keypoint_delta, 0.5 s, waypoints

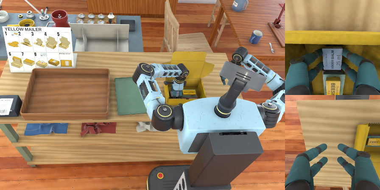R 598 1107 981, 3 100 1, -100 3 -7, 24, tips 19 -20 131, 19 20 131, -19 20 131, -19 -20 131. L 299 1250 974, 0 100 0, -6 0 100, 38, tips 19 27 130, 19 -28 130, -19 -27 131, -19 27 130. Base. Camera 1275, 5 79 61, 100 -7 0

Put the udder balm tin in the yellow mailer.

R499500500505500500497500500t500500500i500501500m500500500r500500500 L500505500500501516502501484t500509500i500491500m500491500r500509500 B500500500
